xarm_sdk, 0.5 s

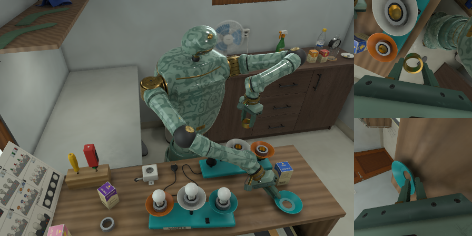R 663 67 25, 63 37 -68, -59 -35 -73, 14. L 359 137 203, -1 0 -100, -100 -1 1, 47. Base. Camera 1027 -581 949, -71 35 -61, 47 88 -3
right.set_servo_cartesian([663.0, 67.3, 24.8, -133.0, -0.2, -59.6])
right.set_gripper_position(107)
left.set_servo_cartesian([359.1, 136.6, 203.3, 179.5, 0.1, -89.4])
left.set_gripper_position(362)
base.move(0.0, 0.0, 0.0)

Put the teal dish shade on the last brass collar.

right.set_servo_cartesian([663.8, 67.2, 24.8, -133.0, -0.2, -59.7])
right.set_gripper_position(37)
left.set_servo_cartesian([359.2, 136.7, 203.2, 179.4, 0.0, -89.4])
left.set_gripper_position(324)
base.move(0.1, 0.0, 0.0)
